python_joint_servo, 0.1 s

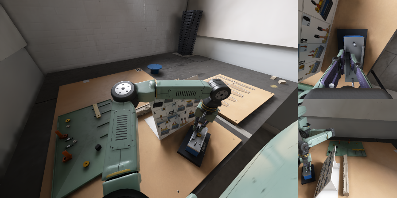R joints 16 103 84 106 77 92 125, 382 -452 111, 1 -1 -100, -93 -36 0, 15. Torso joints 607. Base. Camera 230 -45 576, 67 -41 -62, -52 -86 0
arm.servo_j([0.288, 1.794, 1.468, 1.858, 1.336, 1.603, 2.184])
arm.gripper.move(0.015)
torso.move(0.607)
base.move(0.000, 0.000, 0.000)

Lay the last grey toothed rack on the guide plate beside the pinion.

arm.servo_j([0.287, 1.811, 1.445, 1.849, 1.314, 1.622, 2.188])
